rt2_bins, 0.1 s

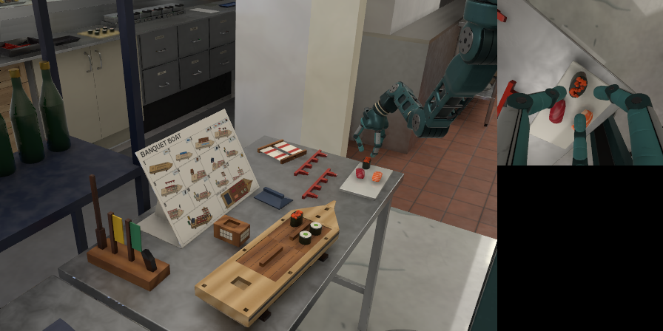R 413 -366 87, 0 0 -100, -99 -13 0, 45, tips 0 -31 153, 27 15 153, -27 16 153. Base. Camera -26 1218 831, 46 -76 -46, -85 -53 2

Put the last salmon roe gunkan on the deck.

0 128 128 126 128 128 128 176 128 128 128 128 128 128 128 128 128 128 128 128
